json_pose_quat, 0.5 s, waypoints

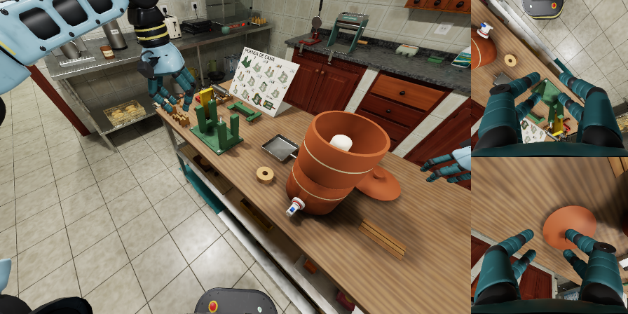R 483 -629 171, 20 0 -98, -1 100 0, 46, tips 19 -31 131, 19 31 131, -19 31 131, -19 -31 131. L 523 169 376, 0 -10 -100, 1 100 -10, 27, tips 19 21 131, 19 -21 131, -19 -21 131, -19 22 131. Base. Camera 132 2 611, 67 3 -74, 5 -100 0
{"right": {"position": [0.483, -0.629, 0.171], "rotation": [0.098, -0.004, 0.995, 0.000], "gripper": 0.046, "thumb": [0.019, -0.031, 0.131], "index": [0.019, 0.031, 0.131], "middle": [-0.019, 0.031, 0.131], "ring": [-0.019, -0.031, 0.131]}, "left": {"position": [0.523, 0.169, 0.376], "rotation": [0.002, -0.004, -0.999, 0.049], "gripper": 0.027, "thumb": [0.019, 0.021, 0.131], "index": [0.019, -0.021, 0.131], "middle": [-0.019, -0.021, 0.131], "ring": [-0.019, 0.022, 0.131]}, "base": [0.000, 0.000, 0.000]}

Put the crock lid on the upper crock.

{"right": {"middle": [-0.019, 0.032, 0.131]}, "left": {"position": [0.524, 0.168, 0.376], "thumb": [0.019, 0.022, 0.132], "index": [0.019, -0.022, 0.131], "middle": [-0.019, -0.022, 0.131]}, "base": [-0.010, -0.014, 0.150]}
